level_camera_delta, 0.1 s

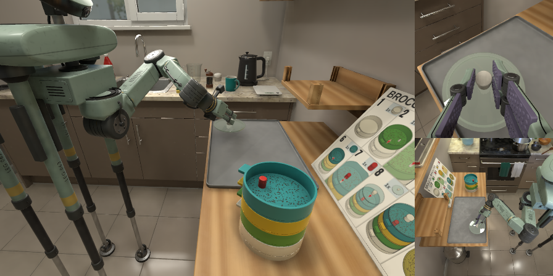R 85 336 791, 54 60 59, 74 -1 -67, 25. Base. Camera 414, 0 48 88, 100 1 0

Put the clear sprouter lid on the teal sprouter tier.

R500479500500500500475
